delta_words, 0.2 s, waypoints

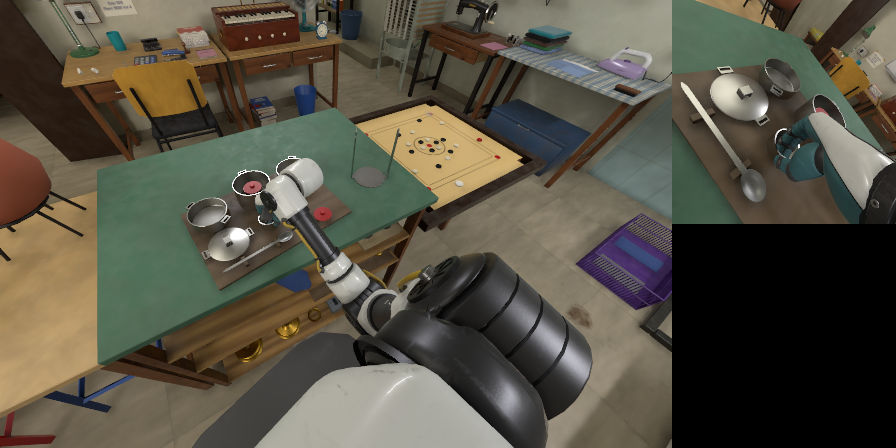R -159 547 432, 0 100 0, -87 0 49, 0, tips 16 40 124, 23 55 124, 7 53 125, -10 40 57, -21 40 52. Base. Camera 586, 2 79 62, 100 -3 0

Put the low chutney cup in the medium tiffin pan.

R left 1 up 30t501519492i499493497m499489494r499501499l500501499 B500500500
